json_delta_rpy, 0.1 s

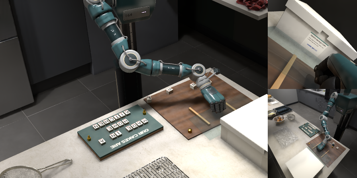R 527 271 9, 28 8 -96, 93 23 29, 0, tips 17 37 106, 20 42 64, 5 40 64, -10 40 66, -21 39 60. Base. Camera 1938 -491 1268, -80 20 -57, 29 95 -7

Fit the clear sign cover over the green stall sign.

{"arm": {"position": {"x": 1.7, "y": 0.9, "z": 2.0}, "rotation": {"roll": 0.6, "pitch": -2.8, "yaw": -0.1}, "grip": 0.01}}
